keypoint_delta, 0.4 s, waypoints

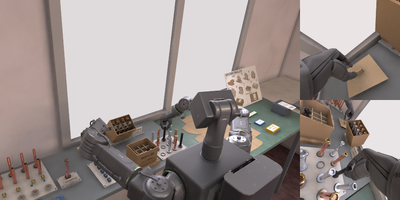R 154 853 1283, 0 100 1, -99 0 13, 2, tips 12 28 104, 13 49 105, 5 37 60, -8 34 53, -18 33 48. L -259 888 1154, -6 100 8, 68 10 -73, 9, tips 13 -24 105, 13 -54 106, 6 -36 63, -8 -34 56, -18 -33 50. Base. Camera 952, 4 46 88, 100 -8 0

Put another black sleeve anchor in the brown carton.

R497426495496500501505500500t501511497i502490496m500500496r500500497l501500498 L500500500t500500500i500500500m500500500r499500500l500500500 B500500500
